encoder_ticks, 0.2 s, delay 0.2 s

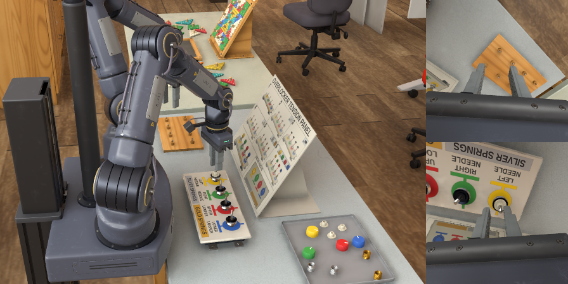R joints -73 59 -27 94 16 48 21, 321 158 953, 0 1 -100, -37 93 0, 21. L joints 12 -15 -30 127 -27 56 13, 201 420 1042, 0 0 -100, -66 76 0, 39. Torso joints 577. Base. Camera 118 -1280 1839, 12 87 -49, 99 -12 1
1223,2722,1740,3119,2228,2589,2282,21,2183,1874,1710,3488,1736,2686,2193,39,577,0,0,2048

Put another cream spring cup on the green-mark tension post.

1307,2607,1746,3234,2142,2554,2089,25,2183,1875,1709,3488,1736,2685,2193,39,577,0,0,2048
